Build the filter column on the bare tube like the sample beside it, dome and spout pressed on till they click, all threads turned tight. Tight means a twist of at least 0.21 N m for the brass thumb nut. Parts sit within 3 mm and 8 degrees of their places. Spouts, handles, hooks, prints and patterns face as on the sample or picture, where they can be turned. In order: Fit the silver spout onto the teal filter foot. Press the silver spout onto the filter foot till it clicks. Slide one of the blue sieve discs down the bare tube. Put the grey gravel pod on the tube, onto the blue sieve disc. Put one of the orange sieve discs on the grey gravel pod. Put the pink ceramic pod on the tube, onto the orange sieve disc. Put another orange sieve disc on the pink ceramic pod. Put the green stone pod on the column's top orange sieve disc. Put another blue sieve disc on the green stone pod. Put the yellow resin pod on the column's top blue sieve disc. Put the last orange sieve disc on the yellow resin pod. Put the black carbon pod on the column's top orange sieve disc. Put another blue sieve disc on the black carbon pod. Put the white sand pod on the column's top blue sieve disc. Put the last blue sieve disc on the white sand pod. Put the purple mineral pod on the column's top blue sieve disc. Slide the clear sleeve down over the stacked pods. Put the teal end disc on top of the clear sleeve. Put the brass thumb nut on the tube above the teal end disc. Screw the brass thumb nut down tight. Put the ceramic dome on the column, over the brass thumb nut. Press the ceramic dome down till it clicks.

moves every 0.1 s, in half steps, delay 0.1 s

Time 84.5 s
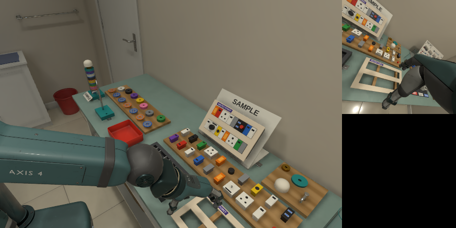C534 R511621326500600501598500522096t515488623i521606624m504606625e401543296

hold
R500496500
R500484500e500486500
R500470500e500468500
R500456500e500456500
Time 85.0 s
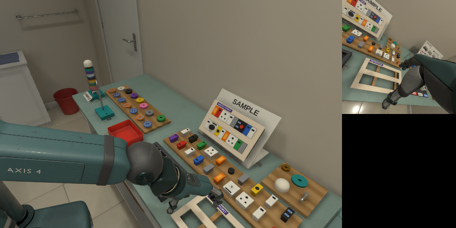C534 R511619326500600501598500522096t515488623i521606624m504606625e401543295

R500448500e498456499
R500448500e498458499
R500454500e498458499
R500458500e500458500
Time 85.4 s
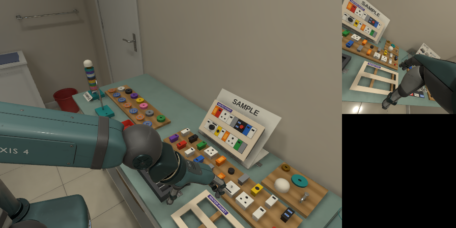C534 R511609326500600501598500522096t515488623i521606624m504606625e401534295

R500458500e500458500
R500460500e500458500
R500458500e500458500
R500458500e500458500
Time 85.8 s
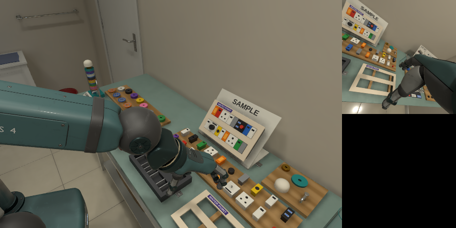C534 R511600326500600501598500522096t515488623i521606624m504606625e401525295

R500458500e500458500
R500462500e502458501
R500468500e504456501
R501482498e504468501
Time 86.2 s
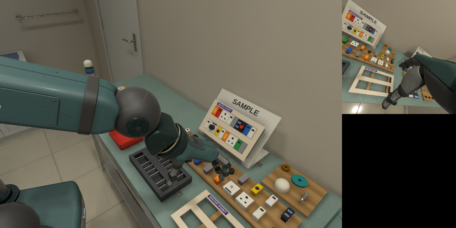C534 R511591326500600501598500522096t515488623i521606624m504606625e401516295

hold
R500500500
hold
hold
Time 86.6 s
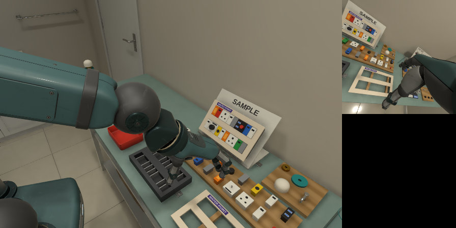C534 R511590326500600501598500522096t515488623i521606624m504606625e401512296

hold
B504500496
B516500483
B533499467
R509502499 B546498453
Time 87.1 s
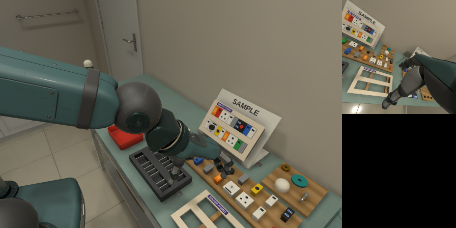C534 R512590324500600501598500521096t515488623i521606624m504606625e403512296

B551498449
B548498452
B537499464
B519499480
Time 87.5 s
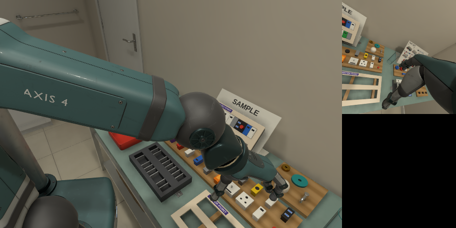C534 R536590312500600501600500507096t515488623i521606624m504606625e423512299

R494498500
R491496501
hold
hold
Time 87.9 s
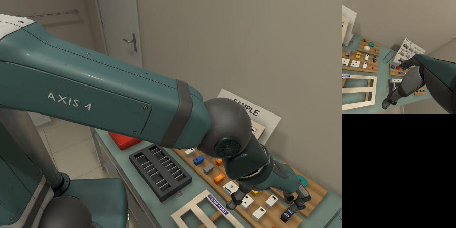C534 R540590308500600501600500503096t515488623i521606624m504606625e427512299

hold
hold
hold
Ri499500500m500490500
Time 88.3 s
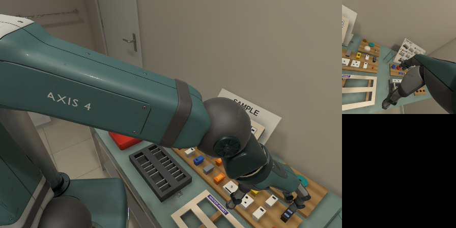C534 R541590308500600501600500503096t515488623i521606624m504606625e428512299

Ri497500500m500466493
Ri495500500m501445471
Ri495500500m502451457
Rm502473462
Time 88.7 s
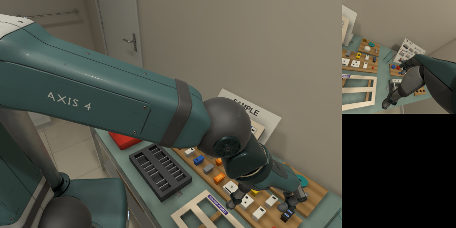C534 R541590308500600501600500504085t515488623i518605624m504570616e428512299

hold
Rm500497492
Rm500500495
Rm500501496
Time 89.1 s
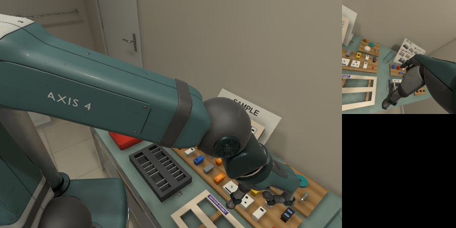C534 R541590308500600501600500504071t515488623i515605624m506543579e428512299

Rm500501497
hold
hold
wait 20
R511508504503504503500t500502501i500496501
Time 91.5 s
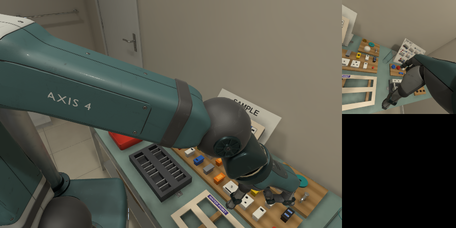C534 R541590308500600501600500504072t515488623i515605624m506544574e428512299

R526518510509510505500t500512502i500483502
R545536521514516509500t500512501i500483501
R559552531517520513500t500513500i500487500
R562562540519522513500t500508500i500489500
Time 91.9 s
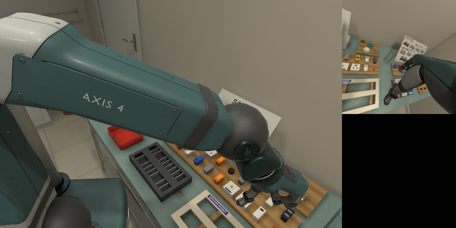C534 R547595312495600508600505495054t515497625i515589625m506544574e435511299

R560566546519522513500i500487500
R555564548517522513500t500503498i500488500
R550560549515520510500t500509500i500488500
R538546540512514507500t500511500i500489500
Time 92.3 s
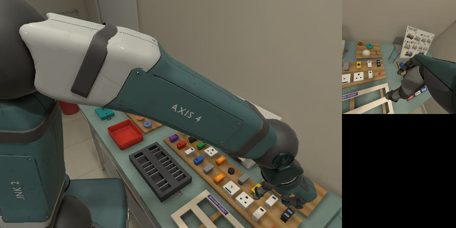C534 R559608321487597522597517481039t515506624i515575625m506544574e457511301

R526530527507510505500t500511500i500495500
R512514513t500510500i500495500
Rt500510500
Rt500511500
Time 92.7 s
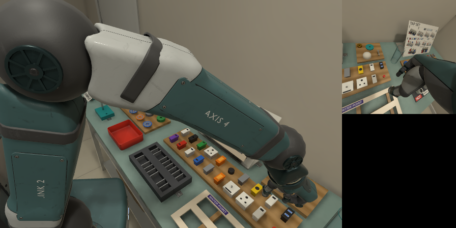C534 R564614326485595527595521476021t515519625i515567626m506544574e468514304

Rt501512497i502486496m500500499
R502502501500502500500t500505500i499500500m500500501
R515508506503506503500t500512497i501489497m500500499
R532520512505512508500t499499501i499507501m500500501
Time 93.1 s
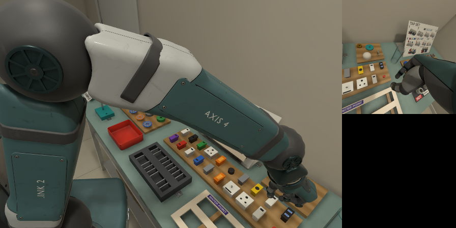C534 R564614326486595527595521475007t516530624i516560624m506544574e468514304

R555536525508520512500
R572552536511526515500i499508502
R577560546511528515500
R575564551511528515500
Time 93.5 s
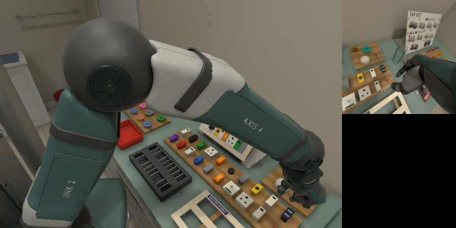C534 R576622332482591536587532463010t515529624i515565625m506544575e481519306

R569562556510526514500t500499500
R568564558508526514500
R567564559508526512500
R567564559507526511500
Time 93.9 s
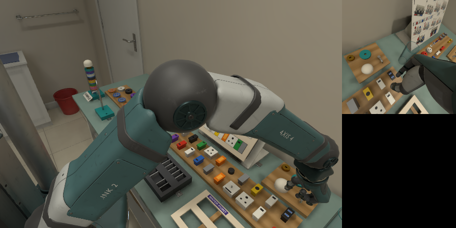C534 R591636344479587546575544451011t515529624i515565626m506544575e500533313

R571560556507526511500
R575558551506530513500
R580554536504532512500
R578552519504532512500
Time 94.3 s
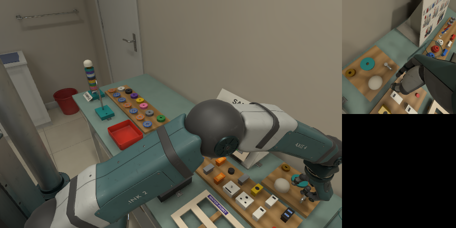C534 R606648355481583553559553439011t515528624i515565626m506544575e515553320

R556548504502522507500
R529542496501512503500
R510522495
hold
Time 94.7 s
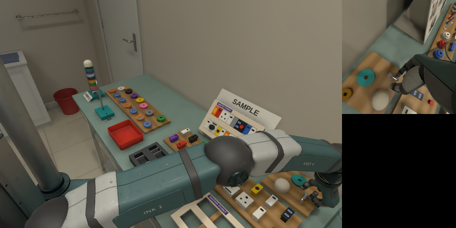C534 R616658356484581556547556432011t515528624i515565626m506544575e525576322

hold
R500498500501500498500
hold
hold
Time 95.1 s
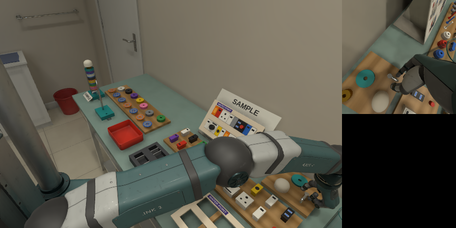C534 R616658356485581557548556432011t515528624i515565626m506544575e524575322

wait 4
R502500501
hold
R500500500
hold
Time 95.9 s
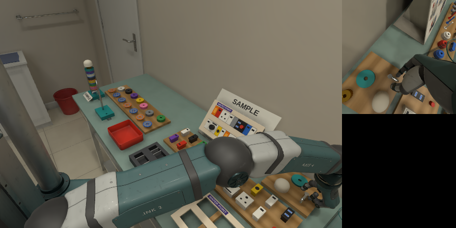C534 R616658356485581557548556432011t515528624i515565626m506544575e525576322

R500502500
R500514500
R500528500
R500532500
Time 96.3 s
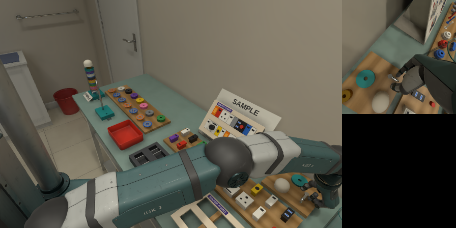C534 R616659356485581557548556432011t515528624i515565626m506544575e525576322

R500530500
hold
R500506500
hold
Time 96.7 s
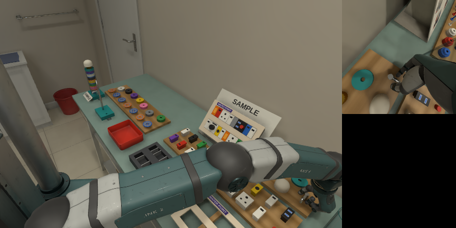C534 R616664356485581557548556432011t515528624i515565626m506544575e525579322

Rt500505500i500494500
hold
Ri500494500
Rt500504500i501494500
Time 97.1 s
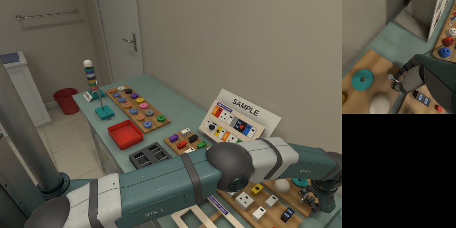C534 R616665356485581557548556432006t515532624i515561626m506544575e525579322

Rt500504500i501494500
Rt500504500i501493499
Rt500501500i500497499
Rt501505499i501494498m500500498
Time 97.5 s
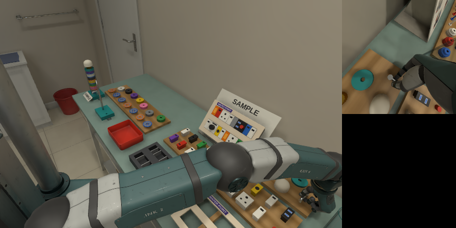C534 R616665356485581557548556432000t515535625i516556626m506544575e525579322

Rt501508497i501492497m500500497
Rm500500497
Rt501509497i502491497m500500497
Rm500500497
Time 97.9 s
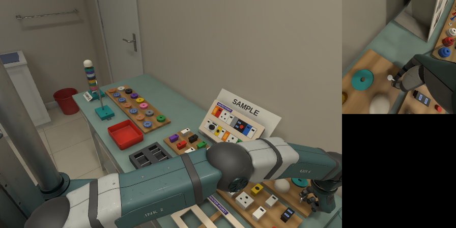C534 R616665356485581557548556432000t515535624i516554626m506544572e525579322

Rm500500497
Rm500500497
hold
R500496500m500500497
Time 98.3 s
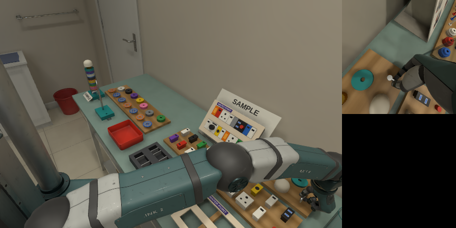C534 R616665356485581557548556432000t515535624i517554626m506544568e525579322

R500490500
R500482500m500500497
R498474499
R503458503m500501498
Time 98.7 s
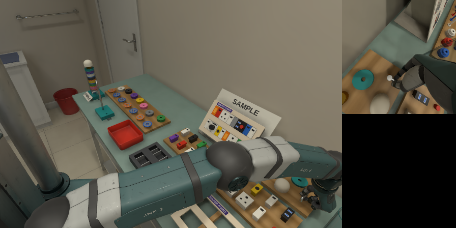C534 R616663356485581557548556432000t515535624i517554626m506544565e525578322

R510438512
R497424525500496500500
R466422534500492500500
R433434537500490500500
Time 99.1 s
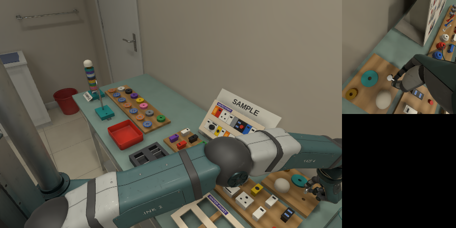C534 R616649360484581557549556433000t515535624i517554626m506545564e522570323

R407456531500490500500
R395478529499490502500
R390488525499490502500
R388494524499488502500
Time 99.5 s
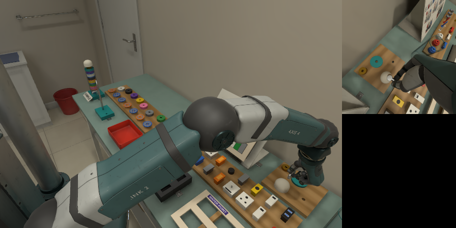C534 R600642366481581556553556436000t515535624i517554626m506545564e513552325

R388498524499488502500
R388500524499488502500
R388502526499486502500
R390502527500484500500
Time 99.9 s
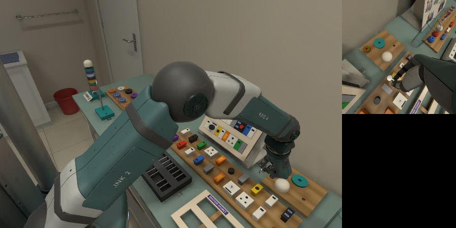C534 R576641371476581554558556441000t515535624i517554626m506545564e500537326

R391504530500484500500
R391502530499484502500
R392502532499482502500
R390502536499480502500t502509498i500492498m500500499
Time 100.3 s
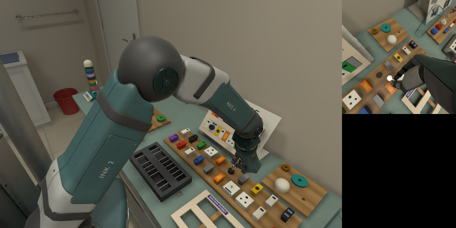C534 R553642377471581551564556448000t515535624i517554626m506545564e489528327

R390502538499478502500
R394500539500478500500
R395498542500476500500t500506498i502491497
R394496544500476500500t499505498
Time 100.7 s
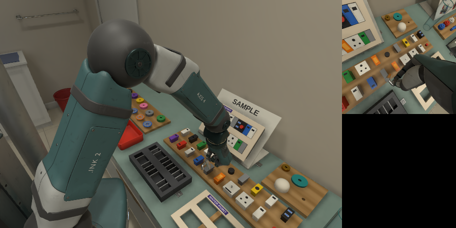C534 R528642385463581545572556459000t516540623i517551625m506545563e476522329

R393496546499474502500
R393496546499472502500
R394494548500472500500t500505499
R392492549500472500500
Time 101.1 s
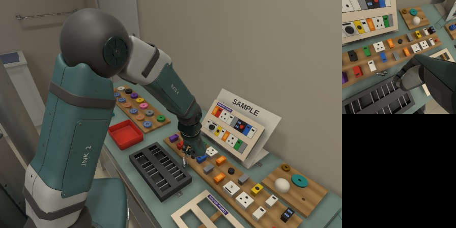C534 R509641393455581538578556472000t516540623i518550625m506545563e469520330

R392492549500472500500t500502500i500497499
R393494547500470500500m500500502
R393494546500470500500m500499503
R404496539500474500500t500502499i500497499m500499504
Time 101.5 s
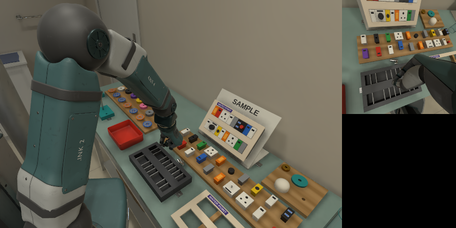C534 R487640402448581528582556488000t516539624i517551625m506545563e461519332

R430498527500482500500
R465498515m500500502
R488498504
Rm500500501
